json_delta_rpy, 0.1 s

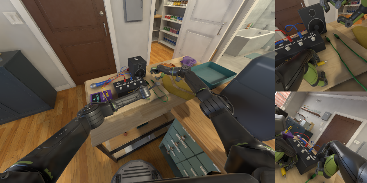R 676 -173 150, 26 58 -77, 41 65 64, 16, tips 17 25 106, 17 69 108, 6 43 74, -10 40 66, -21 39 60. L 597 -118 13, 14 -34 -93, -93 -36 0, 24, tips 17 -20 107, 17 -73 107, 6 -44 74, -10 -40 66, -21 -39 59. Base. Camera 104 -9 576, 70 -5 -72, -8 -100 0

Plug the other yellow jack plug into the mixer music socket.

{"left": {"position": {"x": 0.1, "y": 1.0, "z": -0.7}, "grip": 0.19, "index": {"index_x": 0.2, "index_y": 1.0, "index_z": -0.2}}}
